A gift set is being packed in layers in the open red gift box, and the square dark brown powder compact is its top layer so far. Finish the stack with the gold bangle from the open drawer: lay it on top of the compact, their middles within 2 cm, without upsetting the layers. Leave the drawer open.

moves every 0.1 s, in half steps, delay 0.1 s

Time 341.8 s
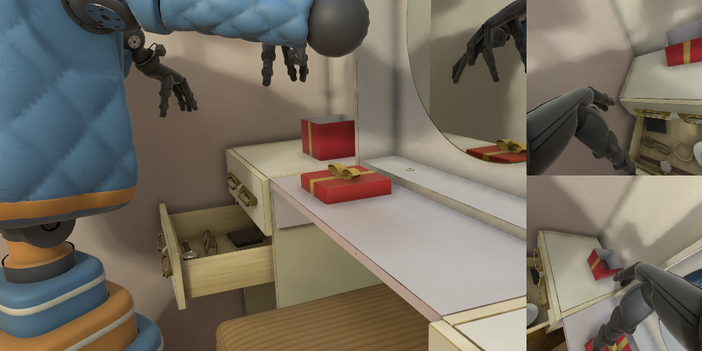C515 R511515509500600500561500579096t517487622i529606624m506607625r487540567e527492421 L441534572508600497449501414096t517513622i529394623m506393625r482393621e372543545

R457548522500508500500t500511502i499489501m500488500
R445566529500510500500t500508501i499493501m500488500
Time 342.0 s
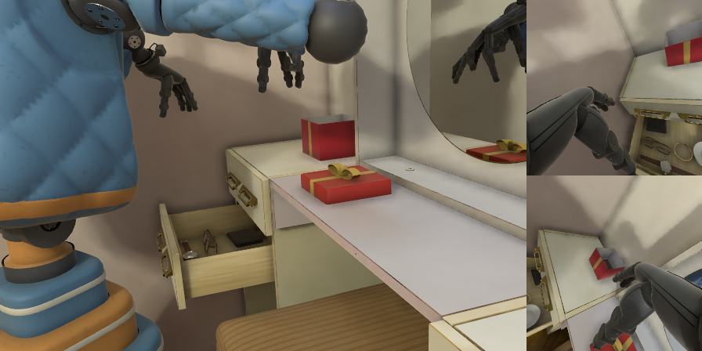C515 R508519511500600500563500578095t517491623i529601624m506603625r487540567e526495424 L441534572508600497449501414096t517513622i529394623m506393625r482393621e372543545

R437574532500512500500t500505500i500495500m500495500
R433578531502514500500t500503500i500496500m500496500
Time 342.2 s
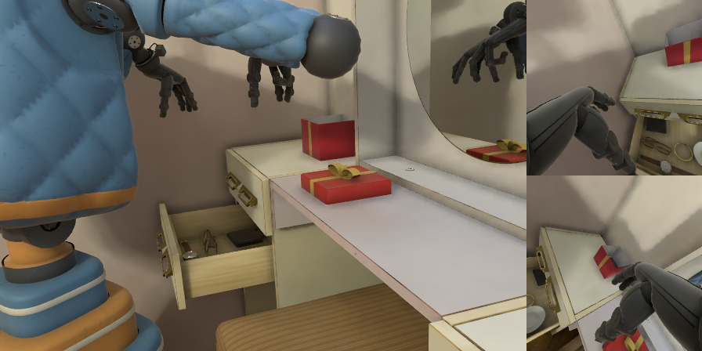C515 R502528515499600500566500575082t517497624i528596625m506595625r487540567e525500430 L441534572508600497449501414096t517513622i529394623m506393625r482393621e372543545

R433578533502514500500t500504500e477546565
R435578533500514500500i500499500m500497500e482522568
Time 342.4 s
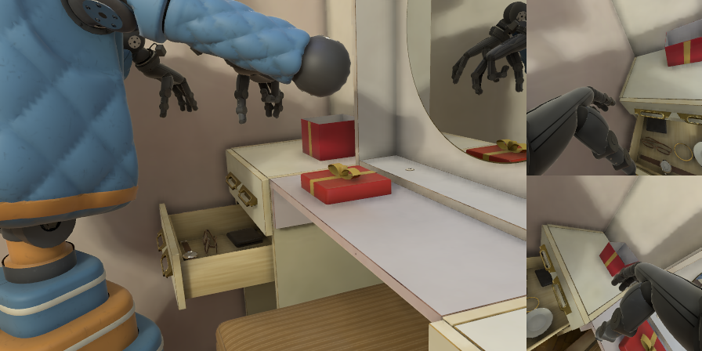C515 R494537518499600501570500571078t517499624i528593625m506593625r487540567e522508437 L441534572508600497449501414096t517513622i529394623m506393625r482393621e372543545

R435578533500514500500t500510501i500497501m500495500r500500498e484510572
R435578533502514500500t500501500i500499500m500499500r500501500e479508576
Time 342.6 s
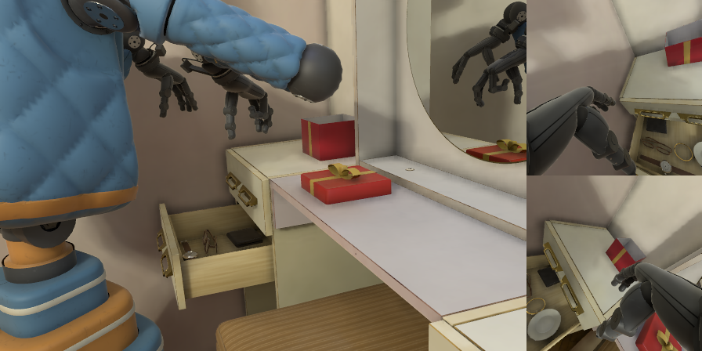C515 R487546522499600500574500567075t517501624i528592625m506592625r487540567e521510444 L441534572508600497449501414096t517513622i529394623m506393625r482393621e372544545

R435580533502514500500m500501500r500500501e475508579
R435580533500512500500r500500501e469504580
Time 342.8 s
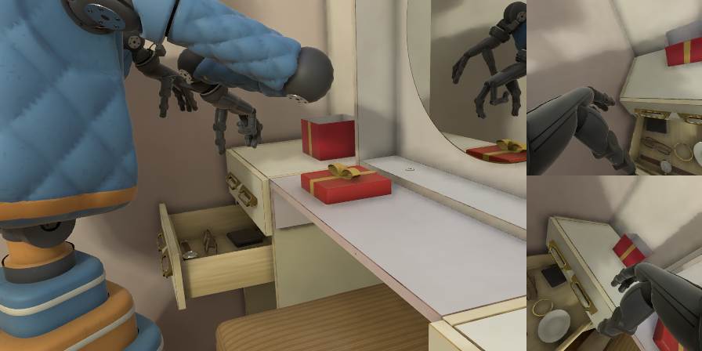C515 R480555526499600501578500563070t517505624i528591625m506590625r487541566e518511453 L441534572508600497449501414096t517513622i529394623m506393625r482393621e372544545

R437580534500512502500i500501500e462504582
R441580534502514502500e456502581
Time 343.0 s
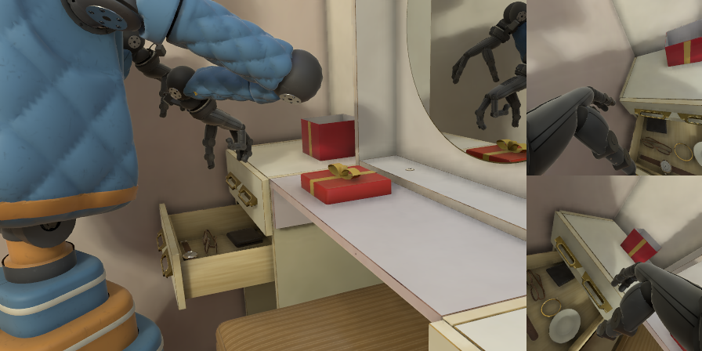C515 R473564530499600501580500559073t517502624i528591625m506592625r487540567e515512462 L441534572508600497449501414096t517513622i529394623m506393625r482393621e372543545

R445582535502512500500e450502580
R447584535500512500500e443500577
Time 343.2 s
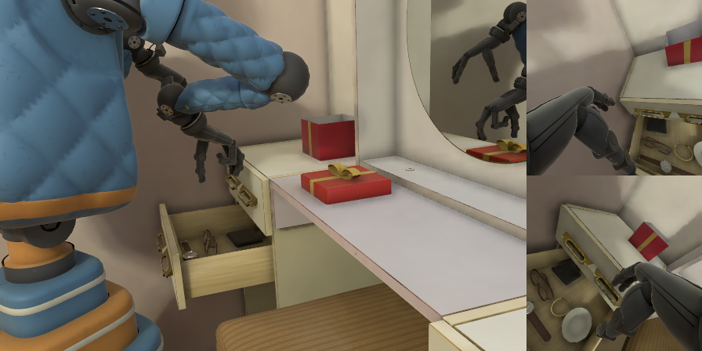C515 R467574534499600502584500555074t517502624i528592625m506592625r487540567e510512471 L441534572508600497449501414096t517513622i529394623m506393625r482393621e372544545

R453586536500512500500e436506570
R460588539502510500500e433522549
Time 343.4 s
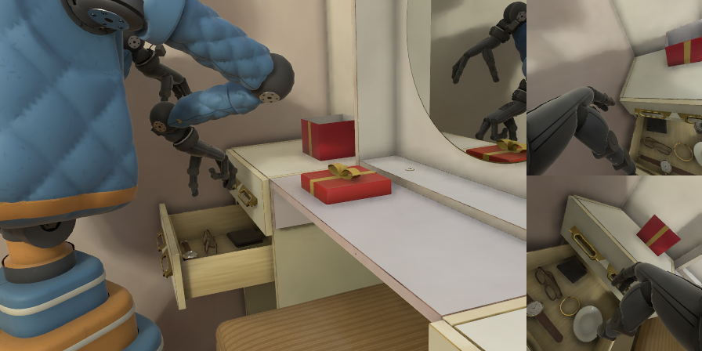C515 R461583538499600501586500551074t517502624i528592625m506592625r487540567e503513480 L441534572508600497449501414096t517513622i529394623m506393625r482393621e372544545

R472590543502508502500
R480592542502508502500
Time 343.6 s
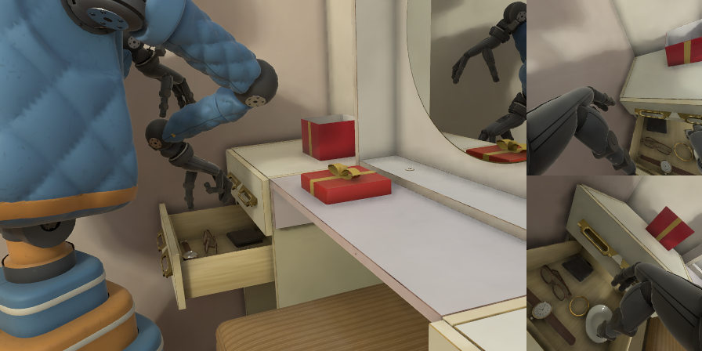C515 R457594543499600502588500548074t517502624i528592625m506592625r487540567e496515486 L441534572508600497449501414096t517513622i529394623m506393625r482393621e372544545

R487586537502506500500
R496578530500504500500
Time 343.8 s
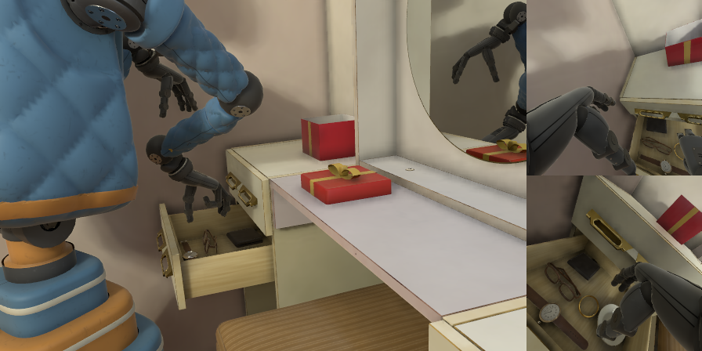C515 R456604548498600502589500545074t517502624i528592625m506592625r487540567e488520488 L441534572508600497449501414096t517513622i529394623m506393625r482393621e372544545

R507568519500502500500e449544489
R515560508e459548474
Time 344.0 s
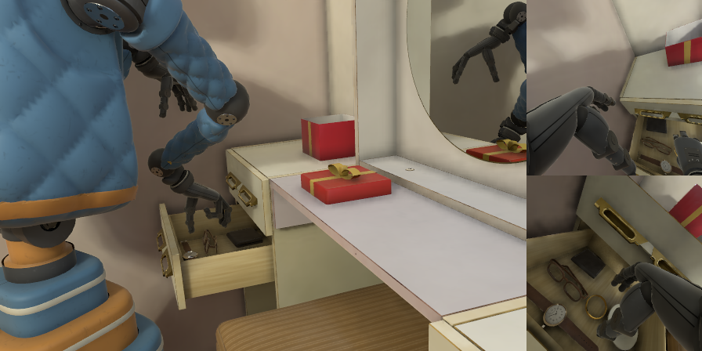C515 R456612552499600502590500544074t517502624i528592625m506592625r487540567e481524490 L440534572508600496449501414096t517513622i529394623m506393625r482393621e372544545

R518550502502500498500e469538477
R514538500
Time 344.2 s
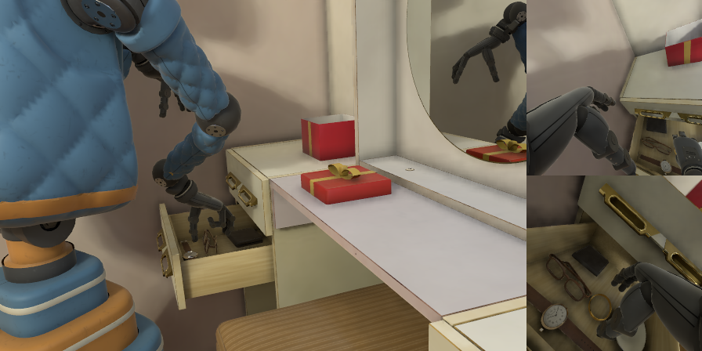C515 R457619552499600502590500544074t517502624i528592625m506592625r487540567e476529487 L441534572508600496449501414096t517513622i529394623m506393625r482393621e372543545

R508520497
hold
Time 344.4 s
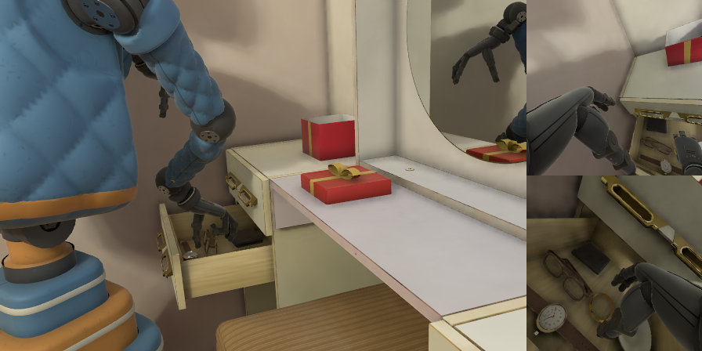C515 R459623552499600503590499544074t517502624i528592625m506592625r487540567e473531486 L440534572508600496449501414096t517513622i529394623m506393625r482393621e372544545

R500498498
hold
R500500498
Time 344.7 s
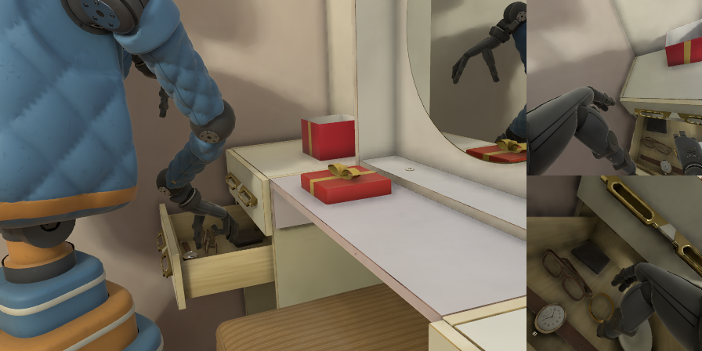C515 R459623552499600503590499544074t517502624i528592625m506592625r487540567e473532486 L441534572508600496449501414096t517513622i529394623m506393625r482393621e372544545

R502510500
R506522501
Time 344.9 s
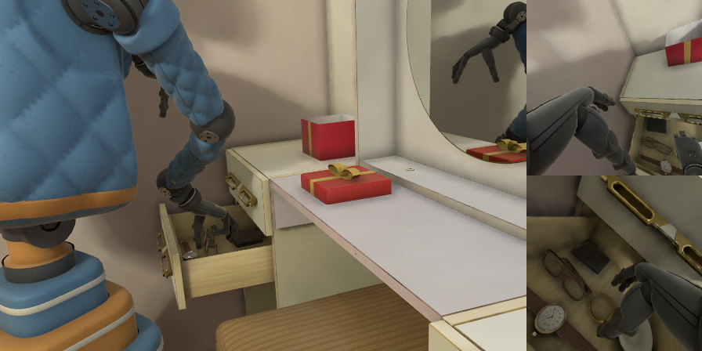C515 R459623552499600503590499544074t517502624i528592625m506592625r487540567e473532486 L441534572508600496449501414096t517513622i529394623m506393625r482393621e372544545

R512534502
R514540502
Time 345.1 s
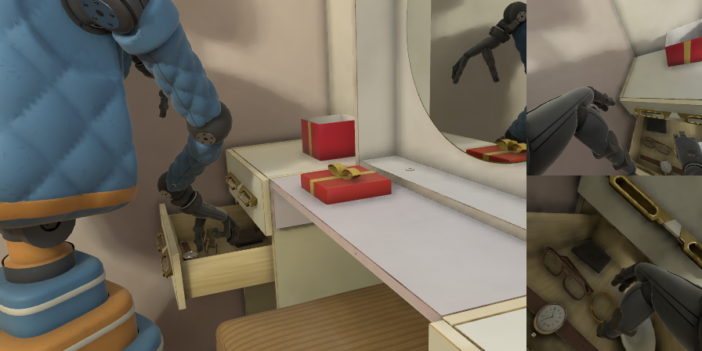C515 R460626553499600503590499544074t517502624i528592625m506592625r487540567e471532486 L441534572508600496449501414096t517513622i529394623m506393625r482393621e372544545

R508536501
R504526501
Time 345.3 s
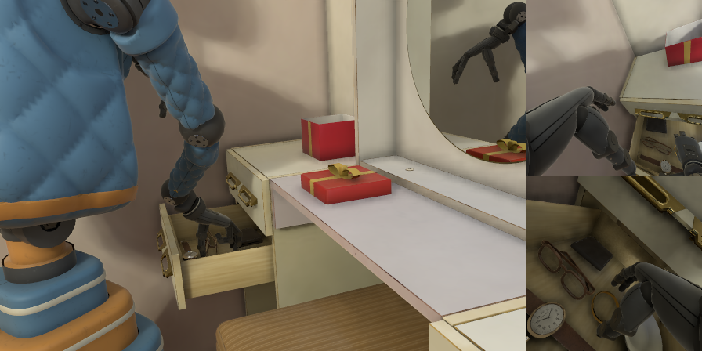C515 R461631553499600502590500544074t517502624i528592625m506592625r487540567e466534486 L441534572508600496449501414096t517513622i529394623m506393625r482393621e372544545

R502518498
R500510498
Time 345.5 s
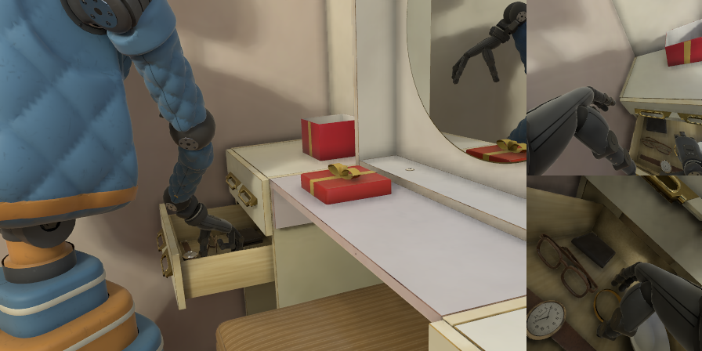C515 R462635553499600503590500544074t517502624i528592625m506592625r487540567e462535486 L440534572508600496449501414096t517513622i529394623m506393625r482393621e372544545

R498506498
L500498498
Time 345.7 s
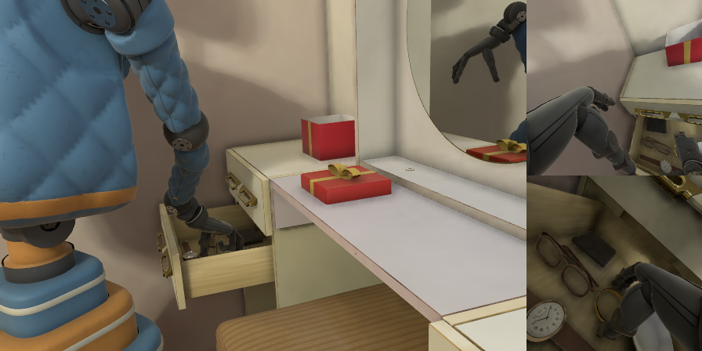C515 R462635554500600503590499544073t517502624i528592625m506591624r487540567e459535486 L440534572508600497449501414096t517513622i529394623m506393625r482393621e372544545

Rm500502501
hold
